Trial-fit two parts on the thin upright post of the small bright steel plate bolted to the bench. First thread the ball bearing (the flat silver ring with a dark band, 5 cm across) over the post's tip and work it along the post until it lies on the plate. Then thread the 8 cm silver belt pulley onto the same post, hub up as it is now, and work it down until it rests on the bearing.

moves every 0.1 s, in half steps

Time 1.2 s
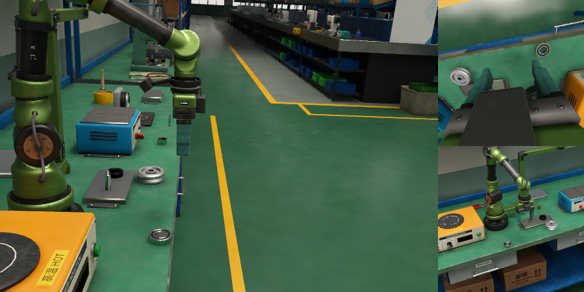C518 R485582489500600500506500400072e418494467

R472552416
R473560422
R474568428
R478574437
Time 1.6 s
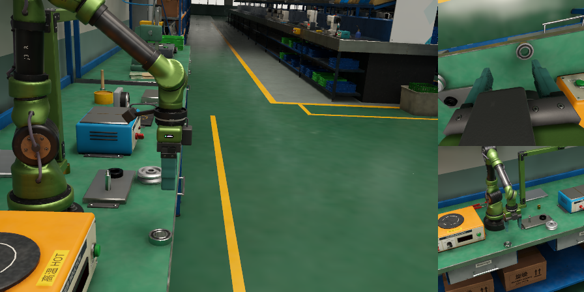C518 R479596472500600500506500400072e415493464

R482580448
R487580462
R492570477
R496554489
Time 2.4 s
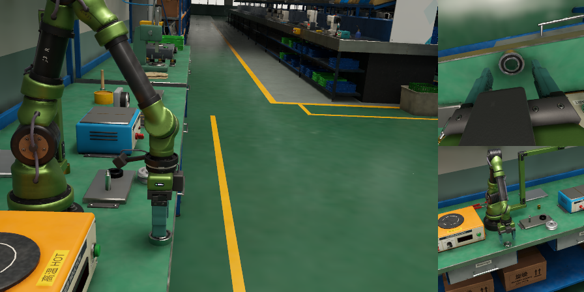C518 R476617465500600500505500400072e431496468

hold
R500500500
R496510499
R493520497
R495528497
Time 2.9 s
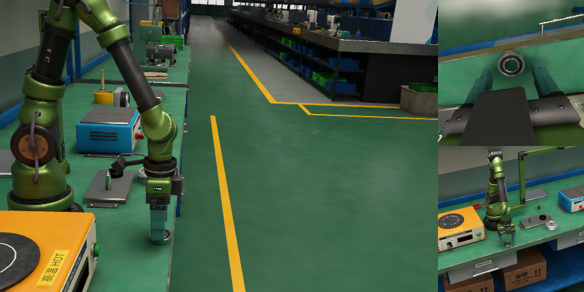C518 R475620464500600500505500400072e433496468

R498530498
R498524500
R500516500
R500508500
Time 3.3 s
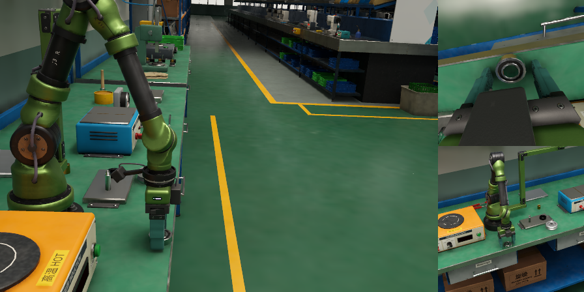C518 R475624464500600500505500400072e439498469

hold
hold
R500500500500500500469
hold
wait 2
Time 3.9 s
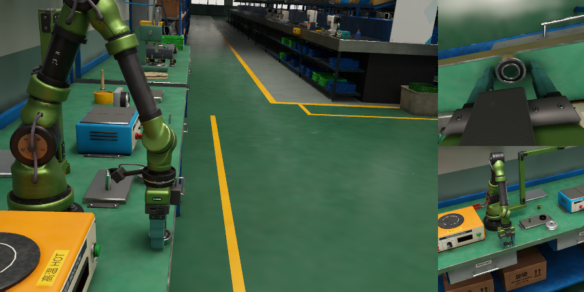C518 R475625464500600500505500400059e439498469

hold
hold
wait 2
R500486500
R500470500
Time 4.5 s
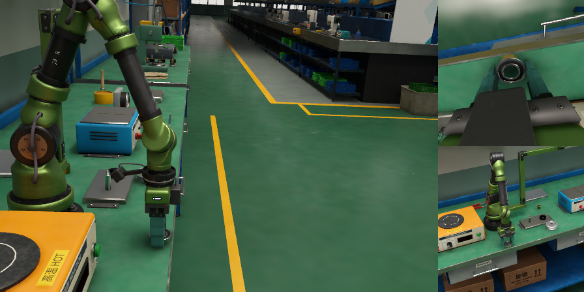C518 R475624464500600500505500400051e438498469

R500450502
R498432509500502500500
R493420526500508500500
R489420547500516500500
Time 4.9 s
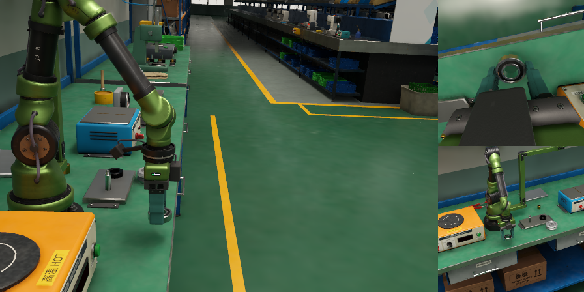C518 R474610467500600500503500400051e422494466

R483440570500520500500
R476464588500522502500
R470484597500520502500
R464494599502520500500
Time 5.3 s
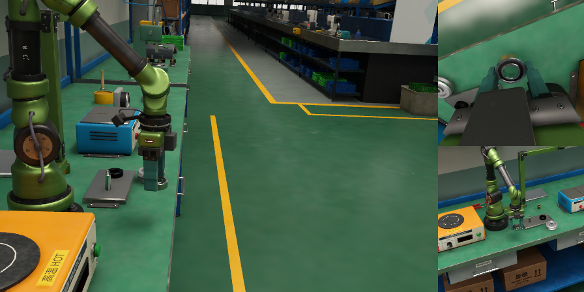C518 R469600485500600499487499401051e413493464

R455500594502520500500
R443502588502520502500
R429502579502522502500
R419500568502522500500
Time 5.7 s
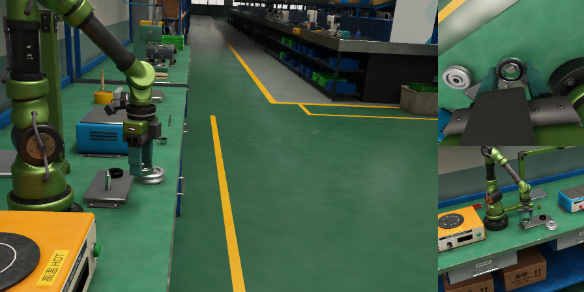C518 R459600502500600500474500403051e411493465

R414500559500520500500
R414502553500520502500
R425508543502520502500
R439514534502520502500
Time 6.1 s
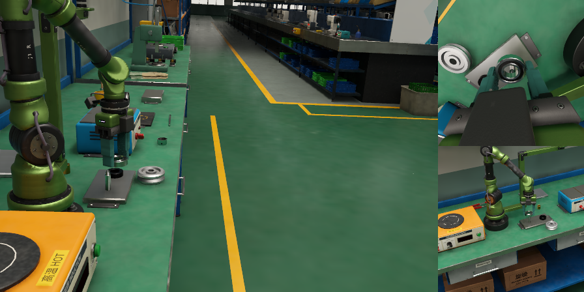C518 R439601515501600500457500410051e408494464

R459518522
R478518510500504502500
R491512506
hold
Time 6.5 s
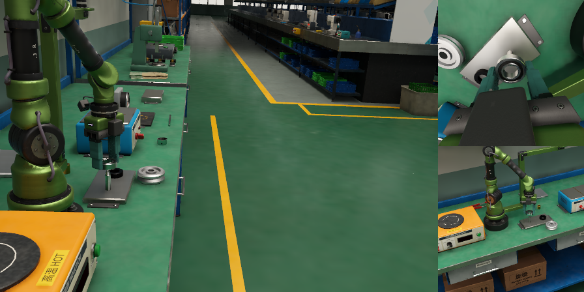C518 R433604518500600500452500412051e410493467

R500500500
hold
R500502500
R502512500
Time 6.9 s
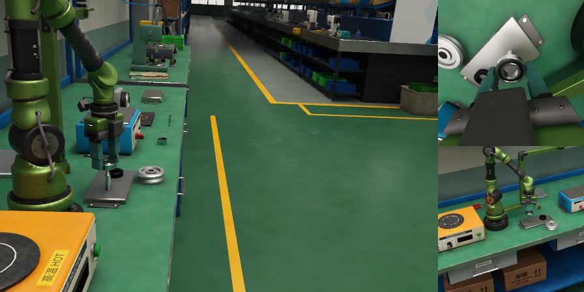C518 R433604518500600500452500412051e410493467

R502522498
R500530500
R500536500
R500538500
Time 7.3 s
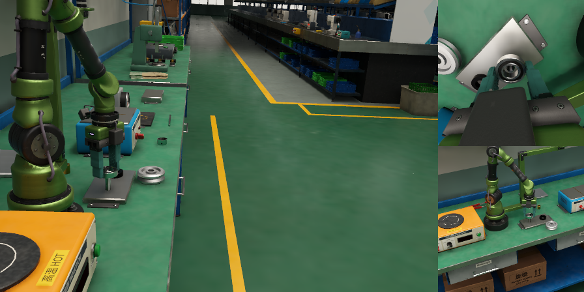C518 R434611518500600500452500412051e415494472

R500536500
R500534500
R500530500
R500522500
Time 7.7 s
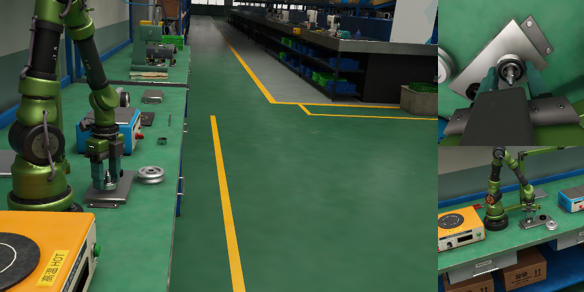C518 R434618518500600500452500412051e422495479

R500514500
R500506500
hold
hold
R500502500500500500521
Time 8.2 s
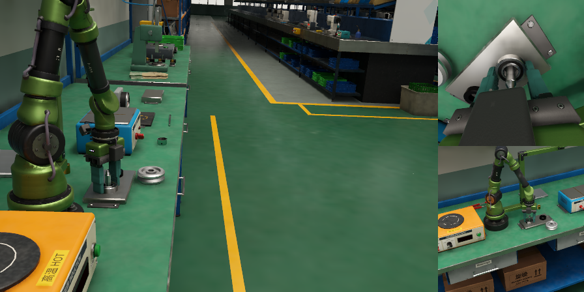C518 R434621518500600500452500412051e424496480

R500500500
hold
hold
hold
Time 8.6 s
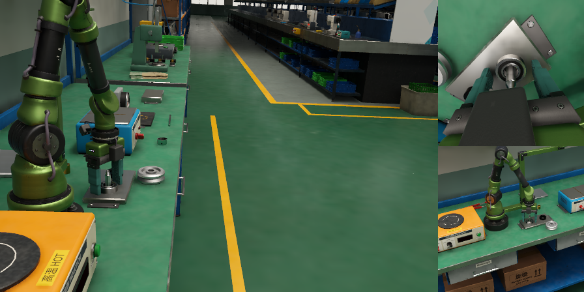C518 R434621518500600500452500412072e424496480

hold
R500484500
R500464500
R503438504
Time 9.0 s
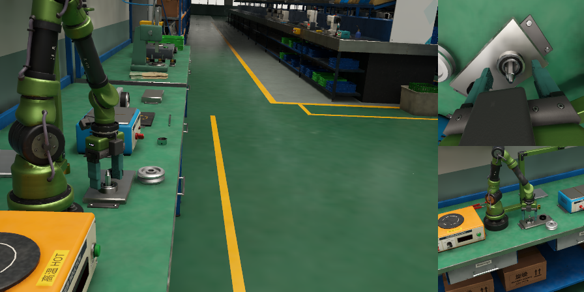C518 R434615518500600500452500412072e420495477

R510422510500500500522
R528428531
R547444554
R562470570
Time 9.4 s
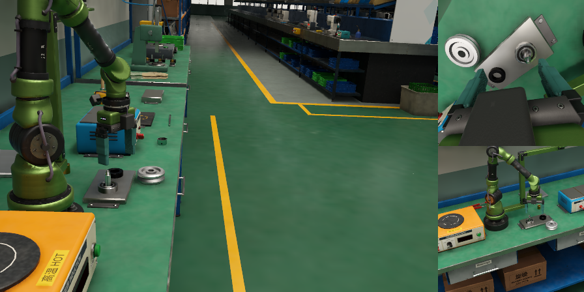C518 R439602525500600500452500412094e415494471

R570494576
R568512577
R562526572e566528569
R549540556
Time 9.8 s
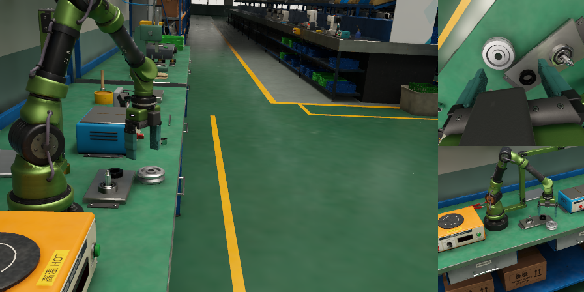C518 R455604543499600499452499412094e430498485

R534548538
R518542521
R505530507
R500516502
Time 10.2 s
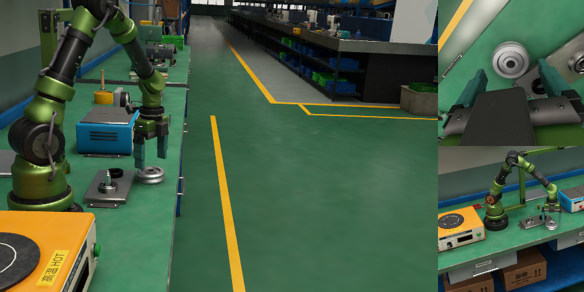C518 R459612546500600500452500412094e437503492

hold
hold
R500500500
R500502500
R500516500
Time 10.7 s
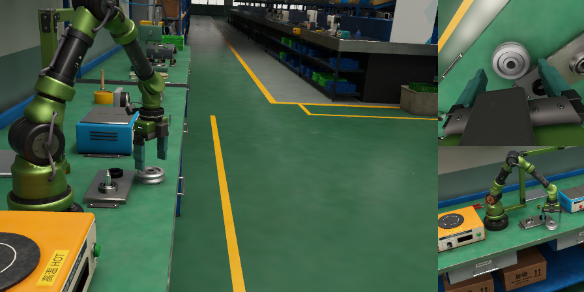C518 R459613546500600500452500412094e437503493

R500530500
R500540500
R500542500
R500536500
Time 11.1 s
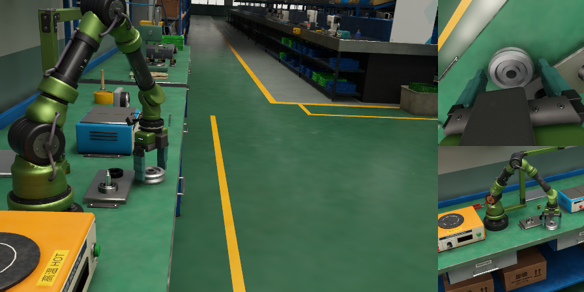C518 R459622546500600500452500412094e440506497

R500524500
R500512500
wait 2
R500500500500500500470
hold
